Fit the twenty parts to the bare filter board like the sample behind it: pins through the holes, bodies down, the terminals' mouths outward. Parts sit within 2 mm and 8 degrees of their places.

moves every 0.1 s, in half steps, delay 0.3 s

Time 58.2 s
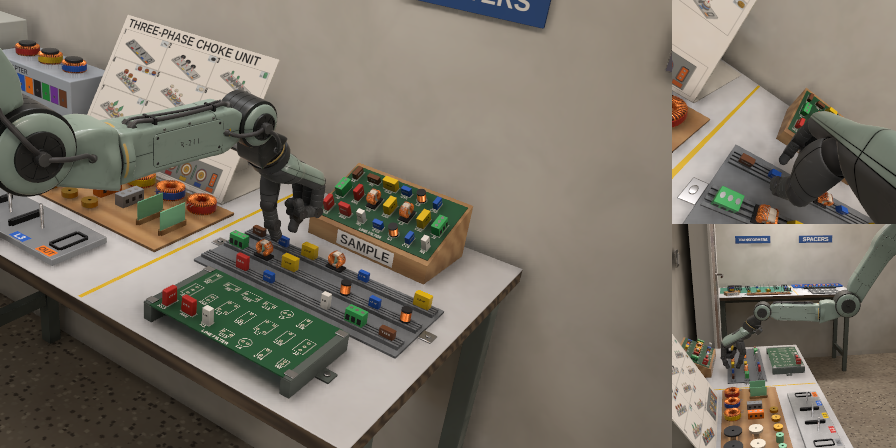C526 R497644532502600502565497576011t520535648i521577650m508552589r487548580e422580441

R500512500t499503500i500496500
R500520500501498499500t499504500i500494500
R500518500t500504500i501494500
R500512500t500504500i501494500
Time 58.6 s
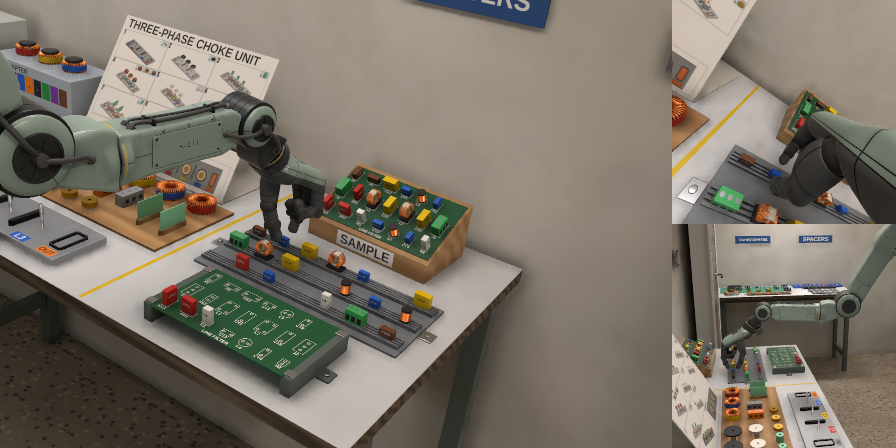C526 R497646532503600503565496576009t519536649i521576651m508552589r487548580e422580441

R500506500t500504500i501494500
Rt500504500i500494500
Rt500504500i500494500
Rt501500500i500497499
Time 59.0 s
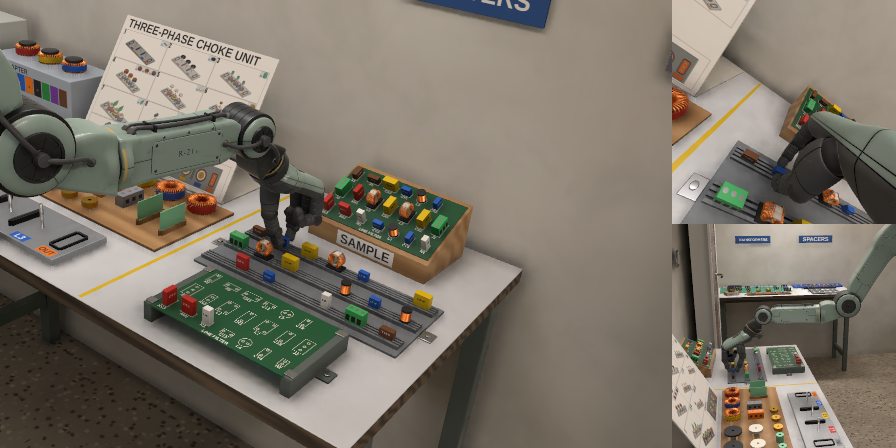C526 R497648532503600503564496576001t519541649i522569651m508552589r487548580e422580441

Rt501506498i502491497m500500499r500500499
Rt502513496i503485494m500500496r500500496
Rt502520493i503484493
Ri502486493m500500496r500500496
